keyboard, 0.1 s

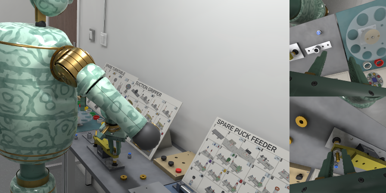R -78 662 1333, 8 97 23, -95 1 32, 20. L -272 594 1672, 0 100 0, -4 0 100, 52. Base. Camera 741, 2 30 96, 100 -7 0

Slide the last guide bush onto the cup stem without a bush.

R> x6
